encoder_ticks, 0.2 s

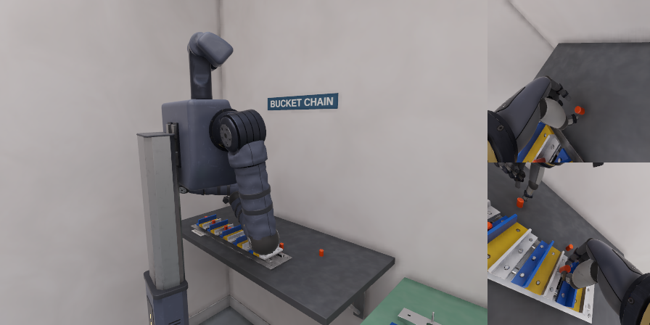R joints 9 5 -74 101 -24 -82 65, 316 101 74, 2 1 -100, 98 19 2, 4, tips 15 34 124, 15 61 125, 7 45 63, -11 43 56, -22 42 51. L joints 3 33 -31 103 -8 -97 103, 416 332 59, 1 2 -100, -32 -95 -2, 17, tips 15 -24 125, 15 -70 125, 7 -43 74, -10 -40 66, -21 -39 60. Torso joints 914. Base. Camera -322 -890 617, 50 85 -18, 86 -51 -2
2156,2101,1206,3193,1775,1119,2784,4,15,34,124,15,61,125,7,45,63,-11,43,56,-22,42,51,2081,2420,1693,3217,1956,950,3218,17,15,-24,125,15,-70,125,7,-43,74,-10,-40,66,-21,-39,60,914,0,0,2048

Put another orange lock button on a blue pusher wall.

2156,2103,1206,3192,1777,1122,2783,0,17,48,119,17,47,121,7,44,63,-11,43,55,-22,42,50,2080,2417,1689,3206,1950,962,3221,17,15,-24,124,15,-69,125,7,-43,73,-10,-40,66,-21,-39,59,914,0,0,2048
